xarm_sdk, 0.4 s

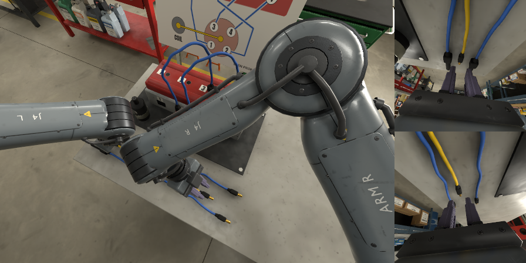R 293 -37 67, -35 -42 -84, 77 -64 0, 26. L 520 253 67, 33 43 -84, -79 61 0, 24. Base. Head -10 64. Camera 221 -11 636, 43 -8 -90, -17 -98 0
right.set_servo_cartesian([293.1, -37.4, 66.9, 179.9, 33.3, 50.2])
right.set_gripper_position(237)
left.set_servo_cartesian([519.6, 253.2, 67.0, -179.8, 33.0, -127.3])
left.set_gripper_position(217)
base.move(0.0, 0.0, 0.0)
head.move(-10.0, 63.9)

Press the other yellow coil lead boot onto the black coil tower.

right.set_servo_cartesian([287.2, -43.8, 52.2, 179.7, 33.1, 50.1])
left.set_servo_cartesian([525.0, 259.8, 52.4, -179.8, 33.0, -128.8])
base.move(-0.1, 0.0, 0.0)
head.move(-10.2, 63.9)
